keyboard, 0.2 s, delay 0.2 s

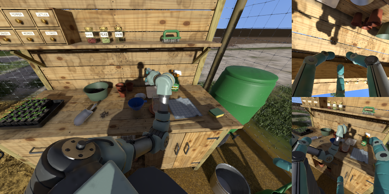R 273 156 95, -49 21 85, 83 40 38, 142, tips 0 -82 147, 71 41 147, -71 41 147. L 19 280 643, -31 26 91, -61 68 -41, 32, tips 0 24 147, 21 -12 147, -21 -11 147. Camera 558, 0 58 81, 100 0 0

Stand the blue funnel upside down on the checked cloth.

L> a3 f1 s7 e2 j7
